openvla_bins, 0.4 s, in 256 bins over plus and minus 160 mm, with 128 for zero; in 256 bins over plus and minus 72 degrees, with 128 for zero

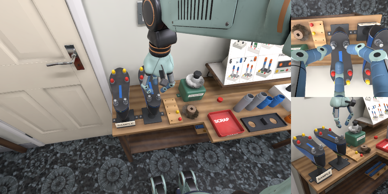R 40 -37 482, 1 61 79, -91 -32 26, 33, tips 0 -25 147, 21 12 146, -21 12 146. Base. Head -9 52. Camera 647, 0 -62 -79

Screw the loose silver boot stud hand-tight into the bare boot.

129 128 126 128 125 124 60 128 128 128 128 128 128 128 128 128 128 128 128 128 128
